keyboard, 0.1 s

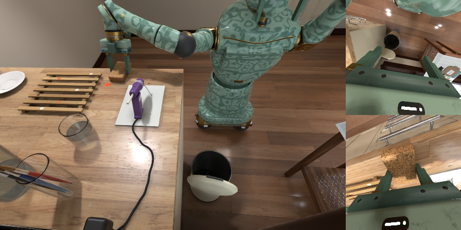R -250 446 610, -6 94 -33, 99 0 -16, 61. L 336 264 617, 0 100 0, 100 0 -8, 110. Camera 1381, -4 78 62, 100 5 0

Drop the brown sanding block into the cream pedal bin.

R> d1 r9 x10
